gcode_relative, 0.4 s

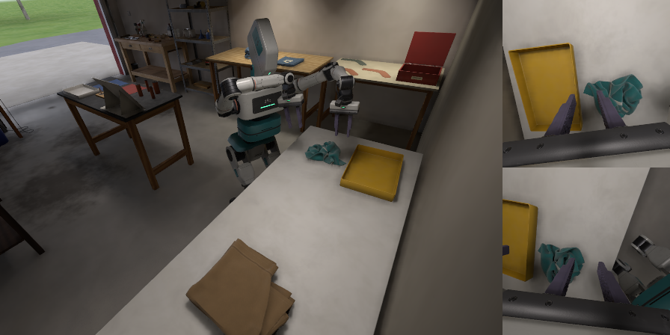R 365 41 220, 20 13 -97, -82 -51 -24, 50. L 574 182 221, 9 5 -99, -85 -52 -10, 46. Base. Camera 1315 -748 872, -70 37 -61, 50 87 -5

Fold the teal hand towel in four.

T1 G91 G1 X0.3 Y-0.6 Z0.0
T2 G91 G1 X0.7 Y-1.1 Z0.1
M100 (base) 0.0 0.0 3.3
